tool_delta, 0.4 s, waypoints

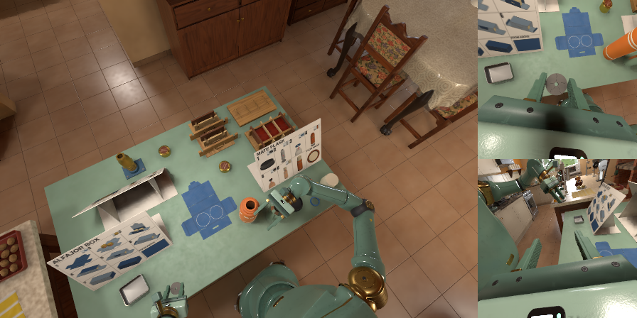R 111 937 139, -74 22 -64, -65 1 76, 66. L -220 983 -103, -8 84 54, 99 -1 17, 41. Base. Camera 1303, 2 92 40, 100 -2 0

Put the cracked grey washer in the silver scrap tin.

R500499499 L500501499500500500494 B530596509
